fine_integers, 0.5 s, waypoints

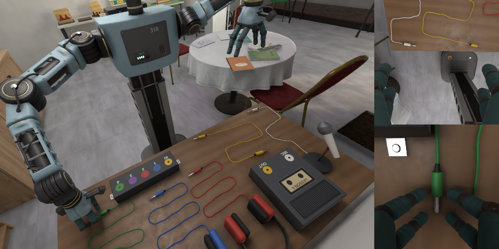R 491 -458 26, 0 0 -100, 100 -1 0, 25, tips 19 -20 131, 19 21 131, -19 20 131, -19 -20 131. L 406 281 399, 0 0 -100, 0 -100 0, 112, tips 19 66 131, 19 -66 131, -19 -66 131, -19 66 131. Base. Camera 883 -234 661, -65 32 -69, 51 86 -9
49097,-45786,2600,22301,22084,38,2479,1876,-2019,13084,1857,2079,13071,-1857,1988,13093,-1857,-2015,13120,40649,28135,39911,31409,4,-26,11170,1859,6610,13104,1857,-6609,13103,-1857,-6609,13104,-1857,6614,13101,0,0,0

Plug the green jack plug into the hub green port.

49328,-41275,5584,23335,21418,344,2446,1875,-1982,13064,1857,2059,13077,-1857,1989,13108,-1857,-2074,13134,40629,28147,39918,31396,9,-22,11170,1859,6610,13104,1857,-6609,13103,-1857,-6609,13104,-1857,6614,13101,56,-57,6
